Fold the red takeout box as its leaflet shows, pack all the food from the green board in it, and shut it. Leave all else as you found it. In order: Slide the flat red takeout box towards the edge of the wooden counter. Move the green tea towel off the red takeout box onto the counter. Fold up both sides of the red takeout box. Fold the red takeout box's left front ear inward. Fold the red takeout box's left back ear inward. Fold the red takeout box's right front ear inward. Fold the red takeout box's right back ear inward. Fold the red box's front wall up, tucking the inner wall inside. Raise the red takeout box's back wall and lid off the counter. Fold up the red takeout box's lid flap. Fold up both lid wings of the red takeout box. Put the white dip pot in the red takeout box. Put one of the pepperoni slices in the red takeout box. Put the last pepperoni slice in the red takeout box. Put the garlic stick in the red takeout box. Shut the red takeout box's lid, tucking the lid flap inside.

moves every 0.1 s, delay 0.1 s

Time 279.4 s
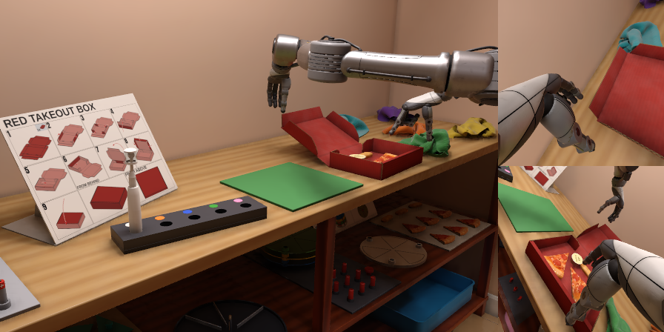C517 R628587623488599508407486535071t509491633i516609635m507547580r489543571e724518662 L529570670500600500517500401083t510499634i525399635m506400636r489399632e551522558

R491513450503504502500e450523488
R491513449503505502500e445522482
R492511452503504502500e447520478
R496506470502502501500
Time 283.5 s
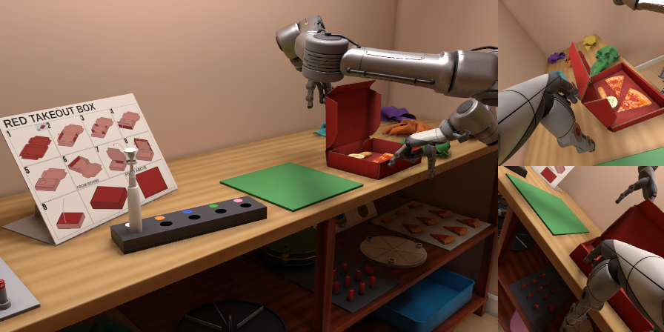C517 R623607600485598515411481541073t509491633i516614633m507547580r489543571e700538653 L558562640512599488434499425082t510499634i525402636m506400636r489399632e546518543

Ri500497501 Li500498500
Ri501497501 Li500498499
Li500498499
L502499500
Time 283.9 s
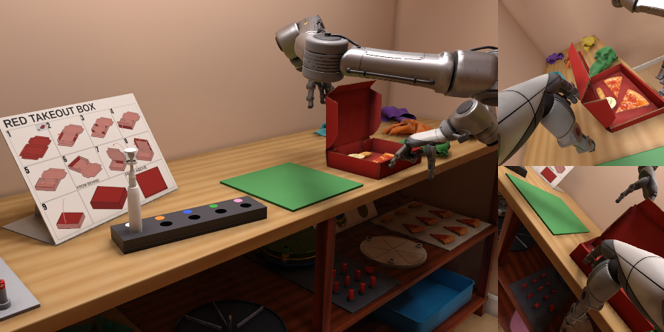C517 R623607600485598515411481541071t509491633i516611634m507547580r489543571e700538653 L558562640512598488434499425083t510499634i525400636m506400636r489399632e546518543

hold
L503499500
Li501499500
hold
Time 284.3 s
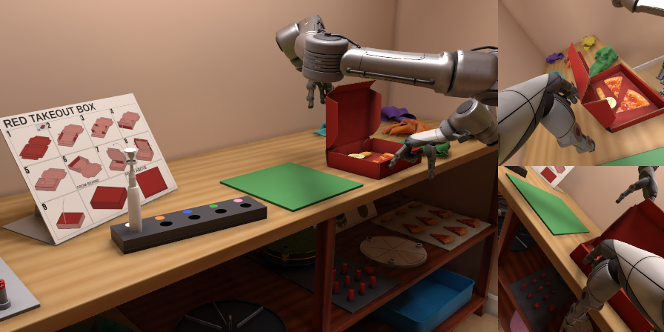C517 R623607600485598515411481541071t509491633i517610634m507547580r489543571e700538653 L559562641512598488434499425083t510499634i525399635m506400636r489399632e546519544

hold
L501503499
R498499500500501500500 L501521501497501497500
R496499500500502500500 L501541503495502495500
R497499500 L500551503496501496500
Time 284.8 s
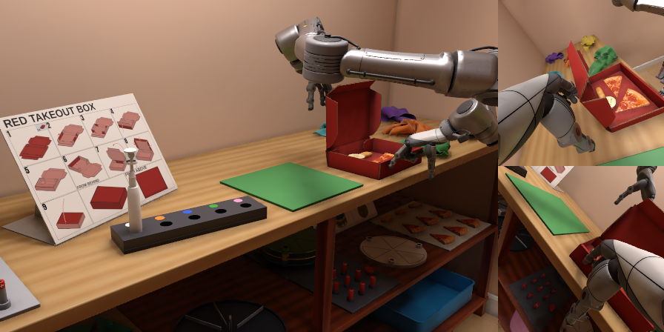C517 R622607600486598515411481542071t509491633i517610634m507547580r489543571e699538652 L559568641515598485433499426084t510499634i525398635m506400636r489399632e547524547

R499500500 L501551502498501498500e503524511
Ri499502500 L500544501
L500536501
Ri499503499 L503525498i500501500
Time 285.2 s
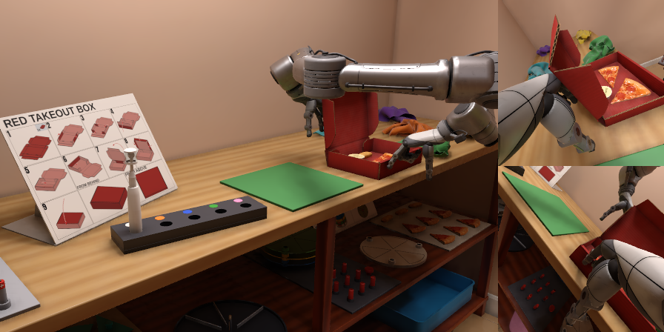C517 R621607600486598515412481543070t509491633i517608635m507547580r489543571e699538652 L558590642518597482432499426084t510499634i525398635m506400636r489399632e548533550

L506515494501500502500i500501500
Ri499504498 L511503489503500504500
Ri500506498 L516495484505500505500
L518491481505500505500
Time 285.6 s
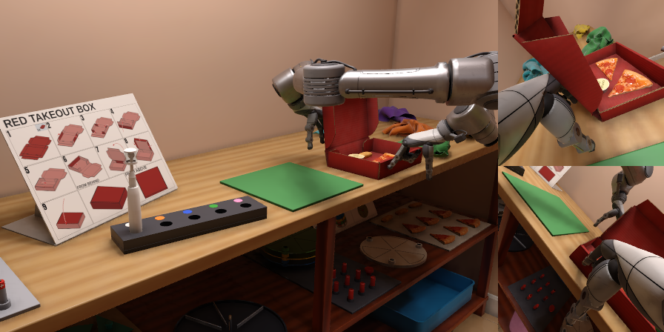C517 R621607600486598515412481542069t509491633i516606636m507547580r489543571e699538652 L561595639515598484433498426083t510499634i524399635m506400636r489399632e546533543

Ri500508497 L518490481505500504500
R501499500i500509497 L518492482505500504500e495488477
Ri499511496 L520496481504501504500i503501501
Ri499515495 L521500480503502503500i507503501
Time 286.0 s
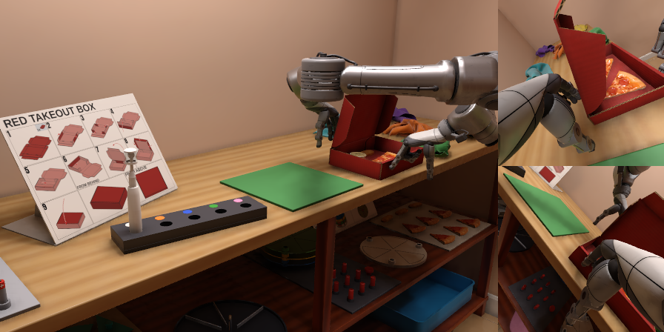C517 R621606599485598515411480542067t509491633i517602637m507547580r489543571e699538652 L567591632507599493434499425085t510499634i519396634m506399635r489399632e544528531

Ri498519494 L520505480501503502500i509506502
Ri497523492 L515505485i511508502
Ri497521492 L507503494499503500500i507508501
Ri498514494 Li504505500
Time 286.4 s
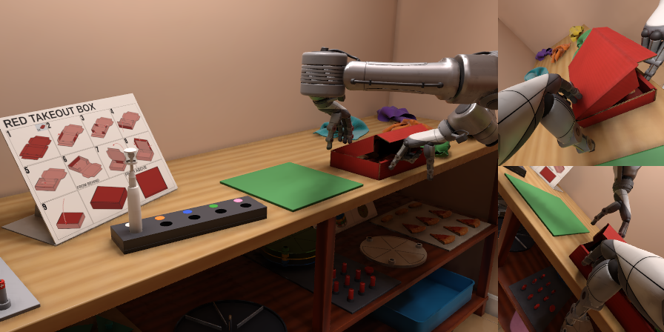C517 R621607599486598515411481542072t509491633i517612634m507547580r489543571e699538652 L573592626505600496433500425083t510499634i526399636m506399636r489399632e543527526

Ri498511495 Li502503500
Ri498508496 L501499499
Ri499504498
R501494496499503499500t501504500i500495502 Li499500500
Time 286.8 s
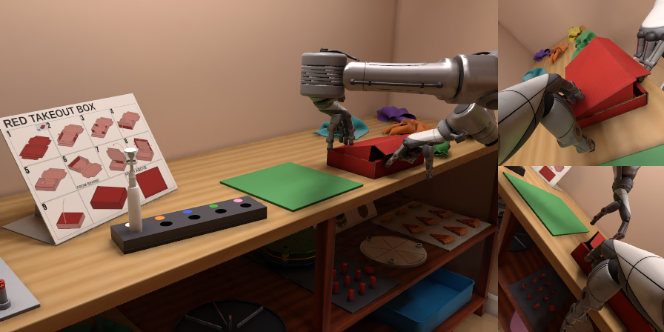C517 R621607600486598515411481542075t509491633i516618632m507547580r489543571e699538652 L573593626505600495433500426082t510499634i528402636m506399636r489399632e543527526

R500484486496509496500t501507500i500489503 Li499499500
R500474481493511493500t502509500i501486503
R500468486490508490500t502509500i501487501e490476496 Li498498500
R498464496489506489500t501505500i501494500 Li497498500
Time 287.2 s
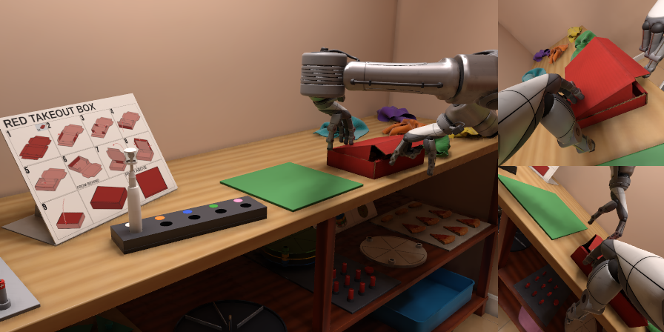C517 R621599594495600508416491553059t510500634i516604635m507547580r489543571e693532649 L573593626505600495432500426082t510499634i527401636m506399636r489399632e543527527

R495462504490505490500t501504500i500495500
R490461510491505492500t501505500
R484460516493505493500t501509500i500492501m500500498r500500498
R478467522495504494500t500501500i500498500m500499500r499500500
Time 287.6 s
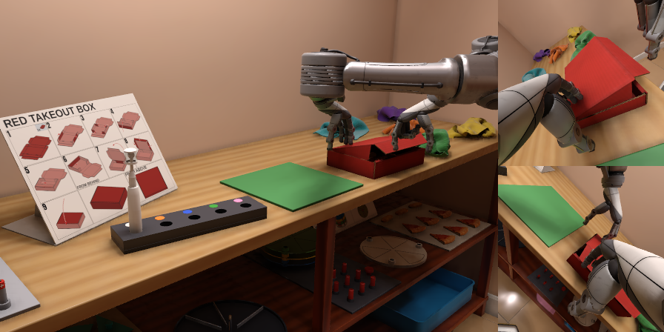C517 R618583596509599493421511560049t512507634i516597635m507547580r489543571e694520650 L573593626505600495432500426083t510499634i525400636m506399636r489399632e543527527

R475483528497502496500t500497500m500500501r500500501
R473499533498501497500m500500501r500500501
R472510536e494507497
R476516531e494510497
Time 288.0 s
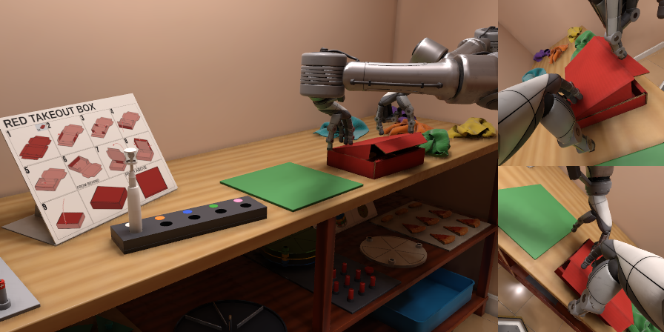C517 R606578609516598488424520561049t511506634i516596635m507547580r489543571e693518649 L573592626505600495432500426083t510499634i525399636m506399636r489399632e543527527

R486519520502500503500
R494517509503500504500
R499508503
R502503500
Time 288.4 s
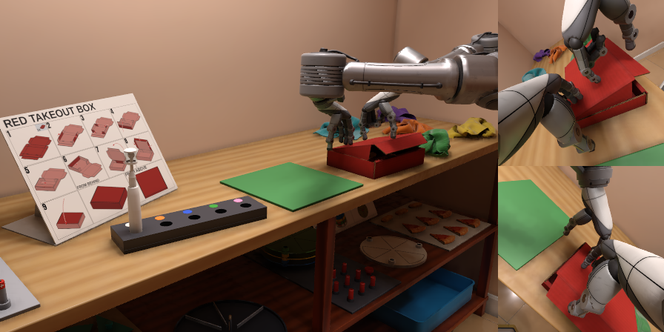C517 R600585617513599490423517562049t511506634i516596635m507547580r489543571e692523649 L573593626505600495432500426083t510499634i524399636m506399636r489399632e543527526

R502500499501500501500
hold
hold
hold
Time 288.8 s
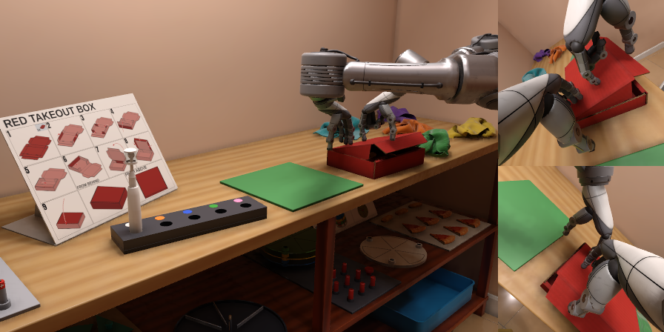C517 R600585617512599491423516562049t511506634i516596635m507547580r489543571e693523649 L573592626505600495432500426083t510499634i524399636m506399636r489399632e543527526

Li501500500
R502500500
Li501500500
R502499500 Li501500500
Li501500500
Li501500500
L501498501i501500499
L495493512498504499500
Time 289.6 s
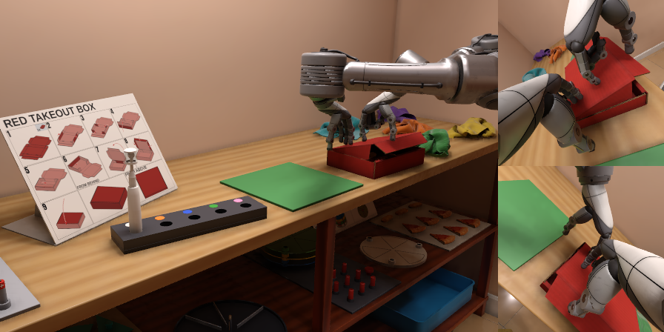C517 R600585617512599490423516562049t511506634i516596635m507547580r489543571e693523649 L573593626505600495433500426083t510499634i525399635m506399636r489399632e543527527

L489488526496509497500
L482495538495507496500
L477507543494503495500i499500501
L481522534495500496500e516519551
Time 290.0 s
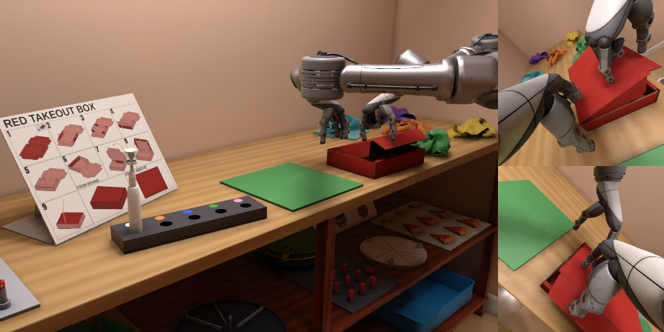C517 R600585617512599491423515562049t511506634i516596635m507547580r489543571e693523649 L567591639510599488426499432083t510499634i526399635m506399636r489399632e547533547

L490532522496500498500e516520537
L499526507e509514518
L506515495e502509501
L505506493e500506497
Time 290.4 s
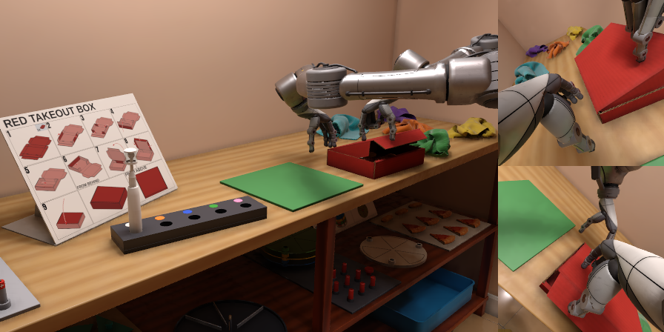C517 R600585617512599491423516562049t511506634i516596635m507547580r489543571e693523649 L563602646514598483426499433083t510499634i525399636m506399636r489399632e550539554

L503501497e501503501
Le501500503
hold
hold
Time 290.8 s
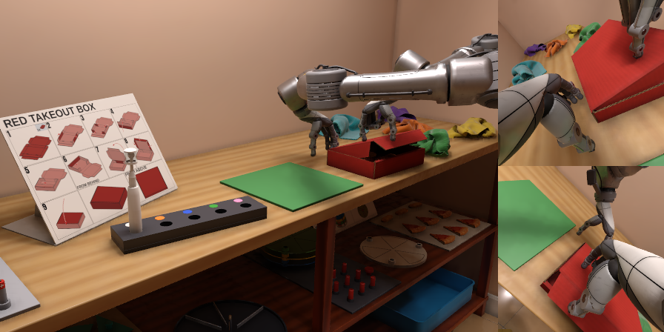C517 R600585617512599491423515562049t511506634i516596635m507547580r489543571e693523649 L564603645513598484426499433083t510499634i525399636m506399636r489399632e550538554

hold
hold
L501499499
Ri500499501
L501499499
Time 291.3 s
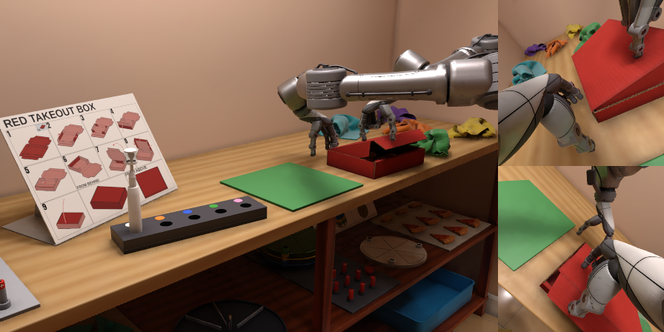C517 R600585617512599491423516562049t511506634i516596636m507547580r489543571e693523649 L564603645513598484426499433083t510499634i525399636m506399636r489399632e550538554

hold
hold
hold
R502500499502501502500i500499499 L503499497
R502501499503501505500 L505499496
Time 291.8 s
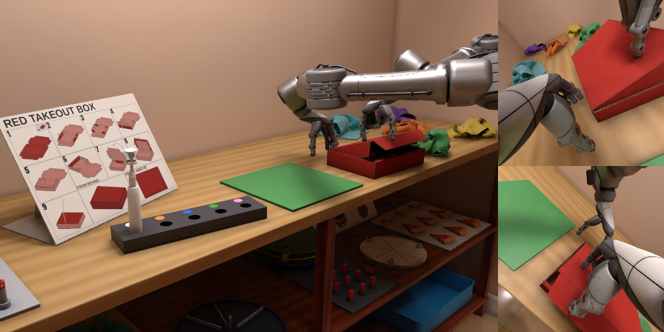C517 R600585617511599492423514562049t511506634i516596636m507547580r489543571e693523649 L564603645513598484426499433083t510499634i525399636m506399636r489399632e550538553

R502502500504501506500 L506499495
R502502500505501506500 L505498495
R502503499507500508500i500501500 L504498496
R502505499509500511500
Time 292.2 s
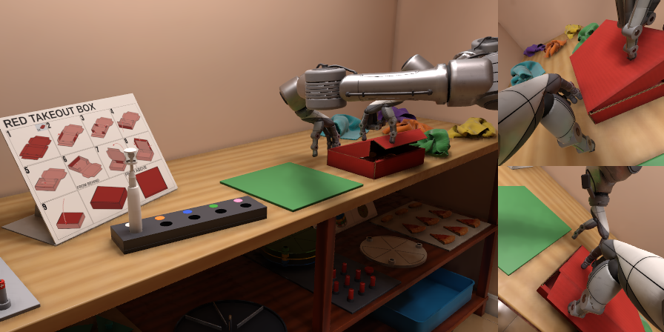C517 R600586617501600499423501564050t511505634i516595635m507547580r489543571e694526650 L565603643513598484426499433083t510499634i524399636m506399636r489399632e549538551

R502506500510500512500 L502499499i501500500
R501505501511500513500e502512501
R500504502511500513500 Li502500500
R500504503510500512500t501505501
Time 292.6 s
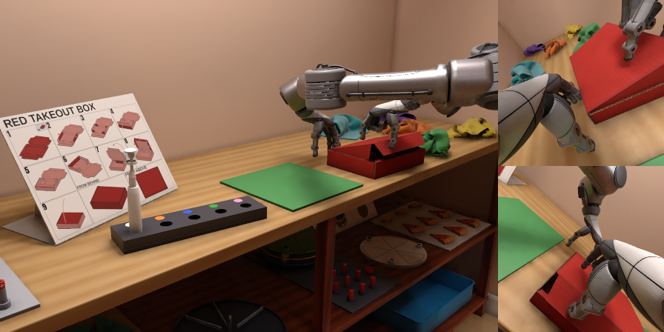C517 R599588618483597515425477562054t511502633i516596635m507547580r489543571e696531651 L565603643513598484426499432083t510499634i524399635m506399636r489399632e549538551

R500506503507500509500
R500507503504500506500t501507501
R500509502t501509501 Li503500500
R500510502t501510501
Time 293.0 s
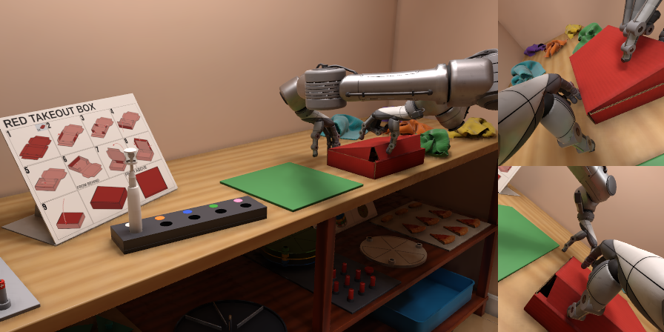C517 R599590619474594521428467560055t511501633i516596635m507547580r489543571e696536651 L565603643513598484427499432083t510499634i523399635m506399636r489399632e549538552

Rt502511501
hold
R500504503502500501500t502512501 Li504501500
Rt502513501
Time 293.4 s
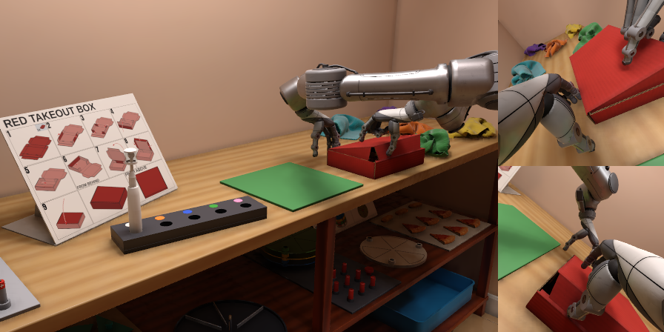C517 R599592619475594521427467560054t511501633i516596635m507547580r489543571e696537651 L565603643513598484427498432083t510499634i523399635m506399636r489399632e549538552

Rt502514501 Li505501500
Rt502514501
R499499504t502515501
R498494504501499501500t502516500
R497493505t502514500e501493501
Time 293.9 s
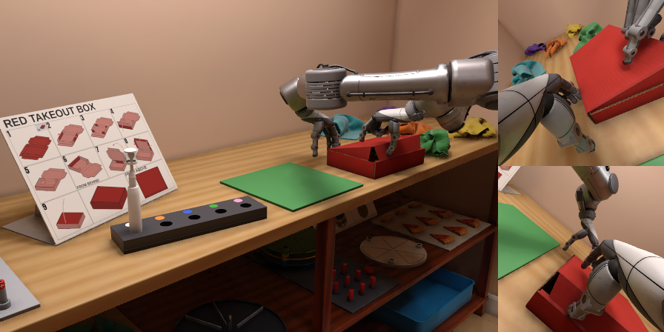C517 R599591619475594521427467560050t511506634i516596635m507547580r489543571e696536651 L565603643513598484427498432083t510499634i525400635m506399636r489399632e549538552

R497493505t502511500
R497498505
R498505504t501508500
R500509502t501507500 Li503499501
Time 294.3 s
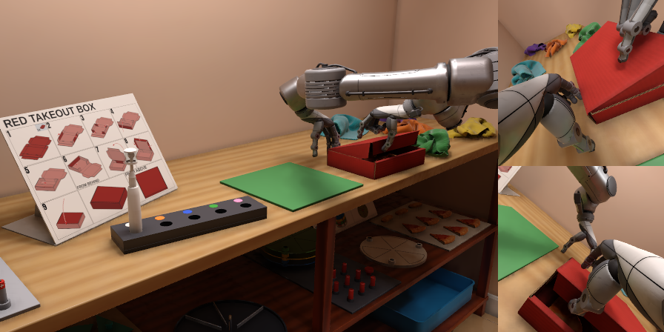C517 R597590621474594521427467560046t512509634i516596635m507547580r489543571e696535651 L565603643513598484427498432083t510499634i525400635m506399636r489399632e549538552

R501509501t501506500
R501505500 Li503499500
Rt500503500
R500500501t500502500 Li502499499
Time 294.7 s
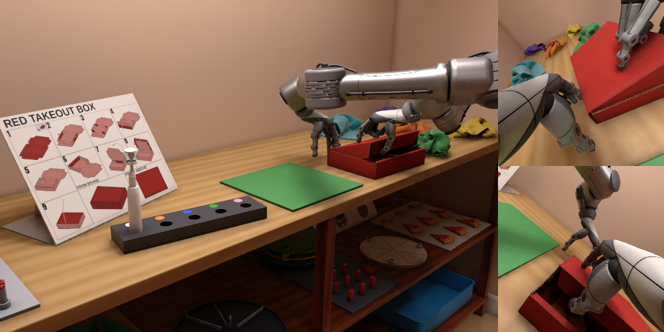C517 R597593621474594521427466559045t512511634i516596635m507547580r489543571e696537651 L565603643513598484427499432083t510499634i526400636m506399636r489399632e549538551

Rt500501501
R501500500500500500500t500501501 Li502498500
R503501499496500496500t500498500i500503500
R504502497493500491500i500501500 Li501498500
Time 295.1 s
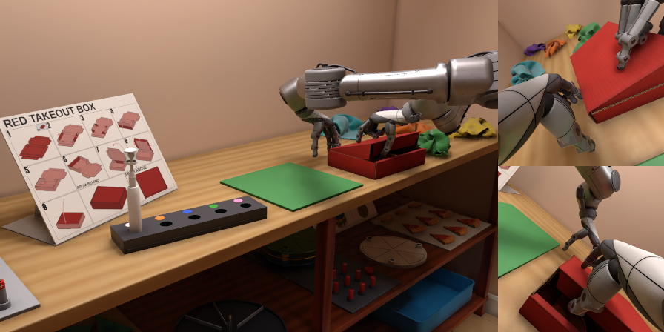C517 R597594620476595519426470560049t511507634i516597635m507547580r489543571e696537651 L565603643513598484426499432083t510499634i526399636m506399636r489399632e549538551

R504502497493500491500t499496500i500504500
R503501497494500493500t499497500i500503500e497492499
R503501498495500494500t500498501i501502501
R503501499496500494500t500499501i501501501 Li500500499
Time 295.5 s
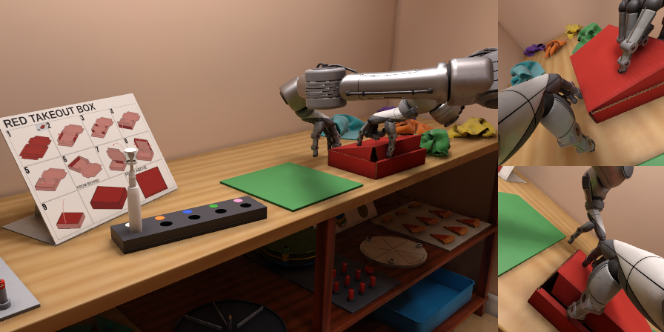C517 R599594619487599510424484563059t510500634i516603635m507547580r489543571e696533651 L565603643513598484426499433084t510499634i526399636m506399636r489399632e549538552

R503501499496500495500t500498500i501503500
R503501497495500495500t500496499i501504500
R503501497495500495500t499496499i500505500
R503501498496500495500i500504500
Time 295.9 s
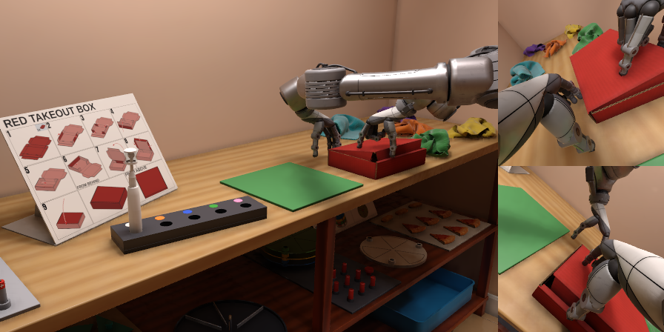C517 R600595618495600504423494563064t510497634i516607636m507547580r489543571e695532651 L565603643513598484426499433083t510499634i525399635m506399636r489399632e549538552

R502502499494500493500t499497500i500504499 Li500500501
R502503499493500491500
R502501499495500494500
hold
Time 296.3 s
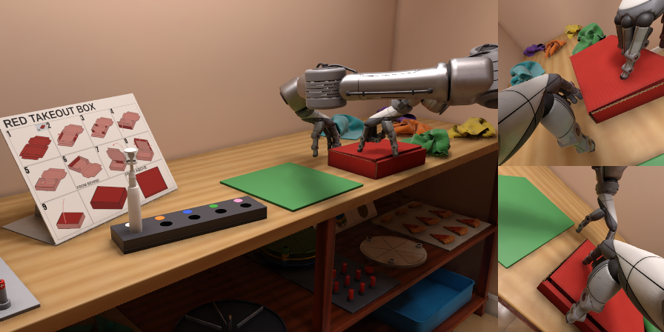C517 R601596617505600496423506563069t509494634i516609635m507547580r489543571e694530650 L565603643513598484426499433083t510499634i525399636m506399636r489399632e549538552

hold
R501500499
Ri500501500
R501502499
R502503499
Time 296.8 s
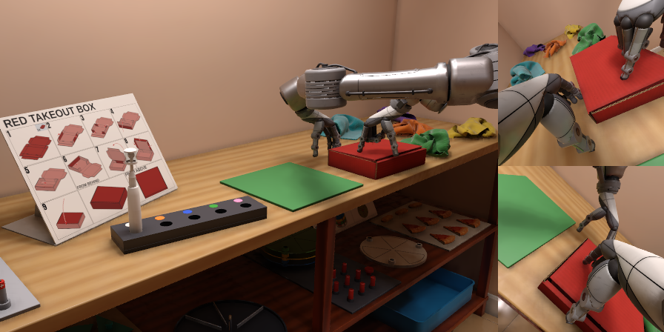C517 R601596617505600496423506563069t509493634i516610635m507547580r489543571e694531650 L565603643513598484426499433083t510499634i525399636m506399636r489399632e549538552

R502503500i501499500
Li499500500
R501500499
Ri500498501
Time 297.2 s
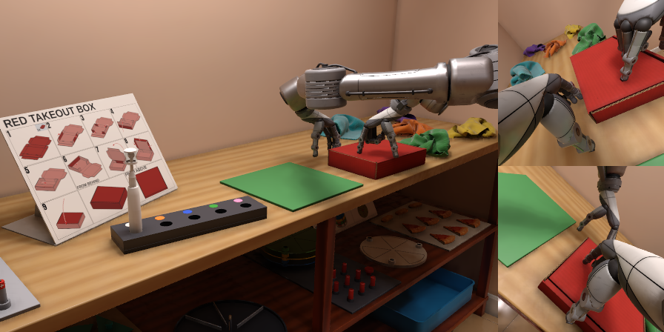C517 R601597617505600496423506563069t509494634i517611634m507547580r489543571e694531650 L565603643513598484426499433083t510499634i524399636m506399636r489399632e549538552

R501496499e498496499 L500497500
R502481500e499484501 L493487500501498502500i501500500
R504466503 L486475500503496503500
R510465511501499500500 L486469495504492504500
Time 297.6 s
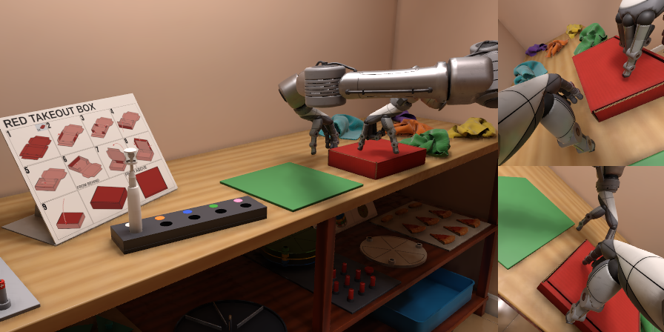C517 R601590618505600496423506563068t509494634i517609635m507547580r489543571e695525651 L562598644511598486428498431083t510499634i525399636m506399636r489399632e548535550

R516471519501499501500 L489469491504489504500
R520477526501498502500 L492470488503487504500
R522481529501498502500 L494470486503486505500
R522483530501498501500 L494471485504486505500
